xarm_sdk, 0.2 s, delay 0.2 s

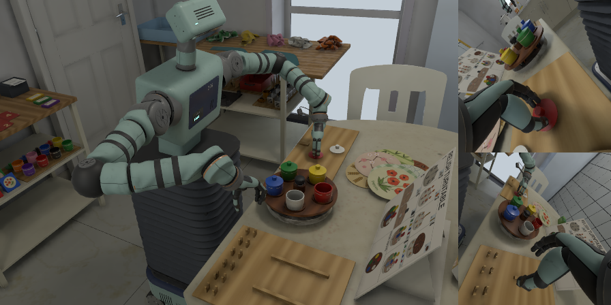R 420 -286 941, 0 0 -100, 51 86 0, 52, tips 13 7 105, 20 72 105, 5 72 105. L 428 284 784, 0 0 -100, -37 93 0, 28, tips 13 -19 104, 20 -60 106, 6 -60 105. Base. Camera 819 -1021 1637, -44 72 -53, 87 48 -7
right.set_servo_cartesian([419.5, -285.7, 941.4, -179.9, -0.1, 149.4])
right.set_gripper_position(547)
right.move_thumb(12.7, 7.1, 104.5)
right.move_index(19.7, 71.5, 105.3)
right.move_middle(4.8, 71.7, 105.1)
left.set_servo_cartesian([427.7, 283.7, 784.2, -179.9, 0.2, -158.2])
left.set_gripper_position(297)
left.move_thumb(12.6, -19.1, 104.3)
left.move_index(20.0, -59.8, 105.5)
left.move_middle(5.6, -60.1, 105.0)
base.move(0.0, 0.0, 0.0)

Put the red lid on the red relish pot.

right.set_servo_cartesian([419.6, -285.4, 941.4, -180.0, -0.1, 149.4])
right.set_gripper_position(546)
right.move_thumb(12.6, 6.8, 104.5)
right.move_index(19.6, 71.5, 105.3)
right.move_middle(4.8, 71.9, 105.1)
left.set_gripper_position(144)
left.move_thumb(12.7, -26.1, 104.3)
left.move_index(20.0, -50.2, 105.6)
left.move_middle(5.6, -52.2, 105.1)
